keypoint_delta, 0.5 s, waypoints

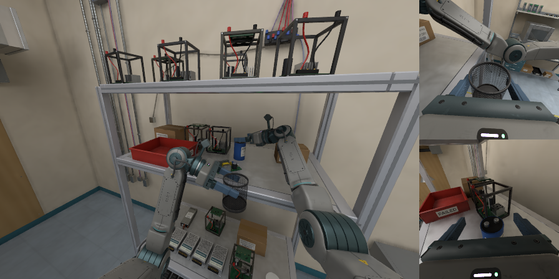R 180 220 713, -65 26 72, 74 0 67, 110. L 83 283 388, 90 37 -23, -23 -5 -97, 79. Camera 1680, 0 31 95, 100 0 0

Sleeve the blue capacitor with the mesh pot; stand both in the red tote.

R493526517513499511486500488 L500499500502503510498501491
